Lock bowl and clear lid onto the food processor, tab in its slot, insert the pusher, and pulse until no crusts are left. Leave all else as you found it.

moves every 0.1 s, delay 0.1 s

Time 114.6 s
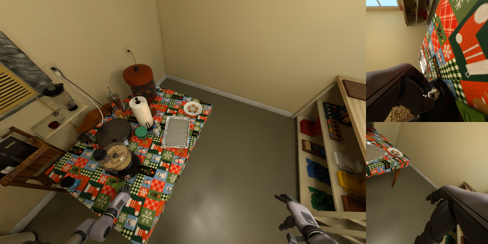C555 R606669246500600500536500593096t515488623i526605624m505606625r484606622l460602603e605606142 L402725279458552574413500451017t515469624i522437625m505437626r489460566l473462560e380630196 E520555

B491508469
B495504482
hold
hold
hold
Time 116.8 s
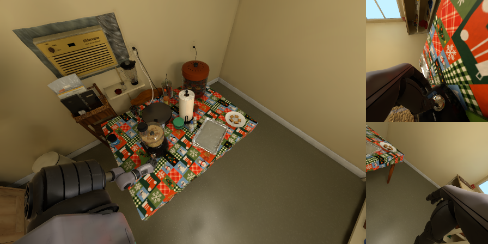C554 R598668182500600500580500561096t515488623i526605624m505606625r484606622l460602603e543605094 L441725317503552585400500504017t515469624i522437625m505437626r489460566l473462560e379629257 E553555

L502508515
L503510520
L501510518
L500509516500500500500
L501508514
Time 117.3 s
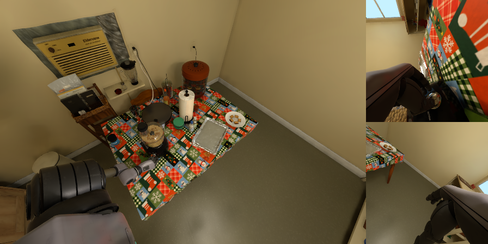C554 R598668182500600500580500561096t515488623i526605624m505606625r484606622l460602603e542605094 L442729324503552585400500504017t515469624i522437625m505437626r489460566l473462560e382632262 E553555

L501505508
hold
L501501505t501497500i500503500
Lt501496500i500505500
hold
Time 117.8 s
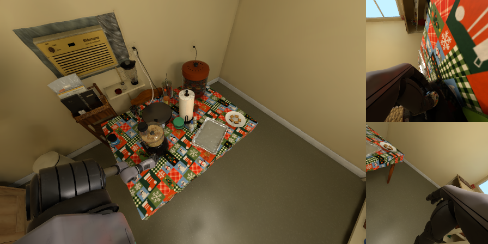C555 R598668182500600500580500561096t515488623i526605624m505606625r484606622l460602603e542605094 L442730326503552585400500503016t514468624i522438625m505436626r489460566l473462560e384634264 E553555

Lt501500500i500505500
Lt502495499i500503499m500504499
Lt502493498i500503498m500505498r500500498l500500498
L501501505500499496500t502491498i500503498r500500497
L500501505500497489500i500504498m500505498l500500497
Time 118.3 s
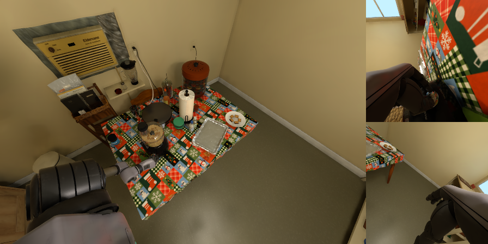C555 R598668182500600500580500561096t515488623i526605624m505606625r484606622l460602603e542605094 L442730326503552585400500503015t514468624i522440625m505437626r489460565l473462559e384634264 E553555

L500501505500495483500t502489498i500505499r500500497
L501501505499495482500t503489497i500506499m500506498r500499498l500499498
L501501505499495482500t503488496i499507498m500507497r500499498
L501501506499495482500t503487496m500508497r500499498l500499498
L501501505499494481500t503485496i499507497
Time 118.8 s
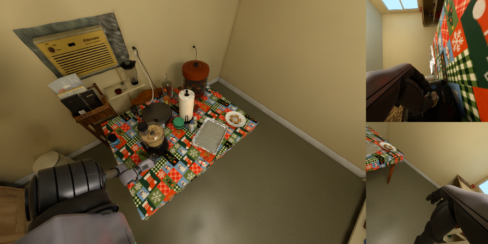C555 R598668182500600500580500561096t515488623i526605624m505606625r484606622l460602603e543605094 L442730326510551586404528495014t513468624i522440626m505436625r489459561l473461556e388637263 E553555

L501501505499494481500
L501501505500494481500t504483495i499509497m500509497r500500499l500500499
L501501506500494481500t504482494m500510496
L501501505499495485500
L501501506499497492500t505480493i499511496m500511495r500499499l500500499
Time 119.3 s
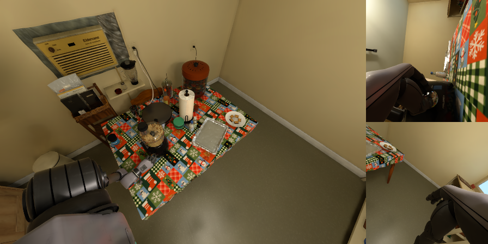C555 R598668182500600500580500561096t515488623i526605624m505606625r484606622l460602603e543605094 L442730326517547586419557485014t512467624i522440625m505436626r488459560l473461554e397644263 E553555

L501501506500499497500
Lt506478492i499512496m500512495r500499498l500499499
L502500506501501504500
L502500506501503511500t506476491i499513495m500514494l500499499
L502500506501505516500
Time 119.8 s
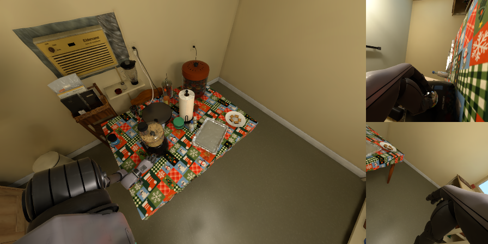C555 R598668182500600500580500561096t515488623i526605624m505606625r484606622l460602603e543605094 L442731326517547587419557485014t512467624i522440626m505436626r488458558l472460553e399645263 E553555

L502500506501506518500t506474490i499514495r500500499l500500499
L502500506501506519500t506473489i499514494m500515493
L502500506501507519500
hold
L501500506500499495500
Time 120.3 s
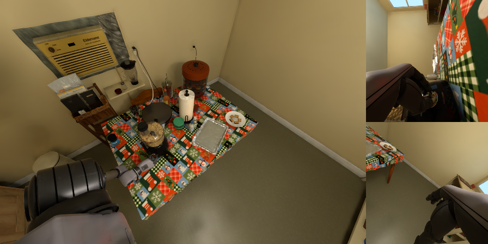C555 R598668182500600500580500561096t515488623i526605624m505606625r484606622l460602603e543605094 L442731326510551586404529494014t512467624i522440625m505436626r488458557l472460552e390639262 E553555

L501500506499495485500
L501501506499494481500
L501501506500494481500
L501501506500494481500
L501501506500496484500
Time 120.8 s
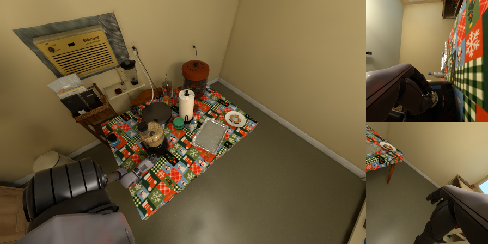C555 R598668182500600500580500561096t515488623i526605624m505606625r484606622l460602603e543605094 L442731326516548586416552486014t511467624i522440625m505436626r488458557l472460552e395643262 E553555

L501500506
L501500506500499497500
hold
L502500506500501504500
L502500506501504511500
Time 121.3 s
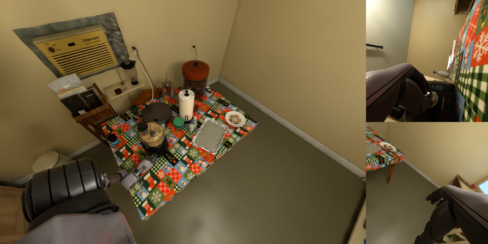C555 R598668182500600500580500561096t515488623i526605624m505606625r484606622l460602603e542605094 L442731326518547587422560484014t511467624i522440625m505435626r488458557l472460552e400646263 E553555

L502500506501505516500
L502500506501506518500
L502500506501506518500
L502500506501507518500
L502500506501505515500
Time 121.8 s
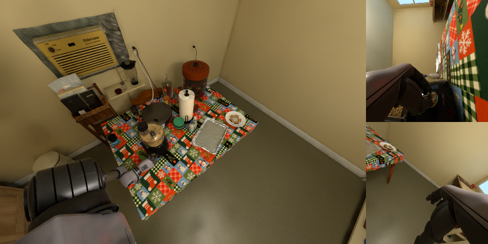C555 R598668182500600500580500561096t515488623i526605624m505606625r484606622l460602603e543605094 L442731326511550586407535492014t511467624i522440625m505436625r488458557l472460552e392640262 E553555

hold
hold
L501500506500501500500
hold
hold
